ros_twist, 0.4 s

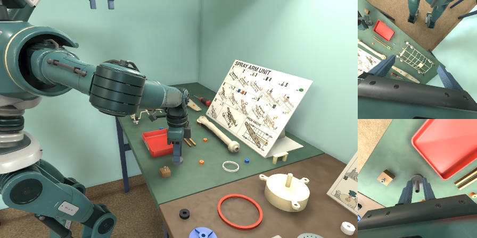R 310 -447 26, 0 -1 -100, 84 55 0, 26. L 351 -27 493, 0 2 -100, -1 100 2, 110. Base. Camera -179 -884 466, 68 60 -42, 66 -75 0

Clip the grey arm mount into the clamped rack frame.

right_twist: {linear: {x: 0.000, y: 0.001, z: -0.001}, angular: {x: 0.00, y: 0.00, z: 0.00}}
right_gripper: {position: 0.000}
left_twist: {linear: {x: 0.000, y: 0.000, z: 0.000}, angular: {x: 0.00, y: 0.00, z: 0.00}}
left_gripper: {position: 0.110}
cmd_vel: {linear: {x: 0.000, y: 0.000}, angular: {z: 0.000}}
